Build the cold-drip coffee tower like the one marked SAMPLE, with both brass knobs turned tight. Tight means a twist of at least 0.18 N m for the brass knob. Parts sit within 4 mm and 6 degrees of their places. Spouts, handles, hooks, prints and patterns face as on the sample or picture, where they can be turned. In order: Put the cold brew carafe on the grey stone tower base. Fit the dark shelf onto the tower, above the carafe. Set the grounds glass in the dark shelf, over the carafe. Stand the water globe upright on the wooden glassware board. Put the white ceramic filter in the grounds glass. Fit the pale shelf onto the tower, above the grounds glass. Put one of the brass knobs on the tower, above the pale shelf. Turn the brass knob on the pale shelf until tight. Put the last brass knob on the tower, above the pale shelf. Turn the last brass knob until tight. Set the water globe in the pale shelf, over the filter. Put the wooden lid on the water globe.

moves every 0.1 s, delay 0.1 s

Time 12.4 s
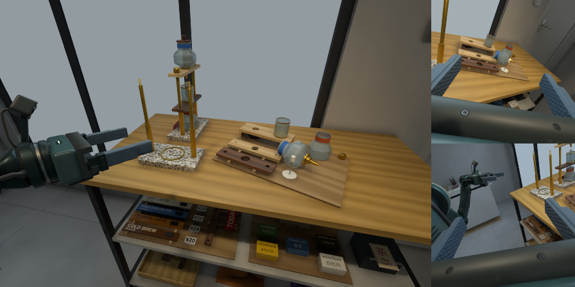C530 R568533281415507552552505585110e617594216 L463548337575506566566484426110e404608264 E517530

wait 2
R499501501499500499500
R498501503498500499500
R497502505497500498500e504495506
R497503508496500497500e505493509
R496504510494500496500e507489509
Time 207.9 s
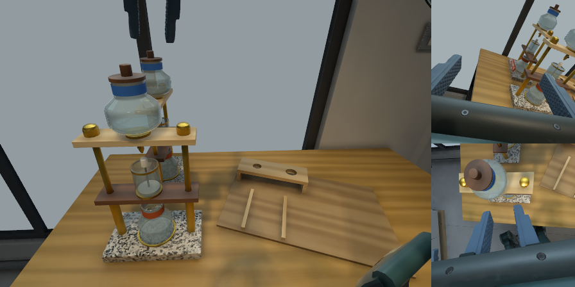C528 R480503324478591535595512528030e559486307 L396549279507506600599484494110e406609186 E472529

done
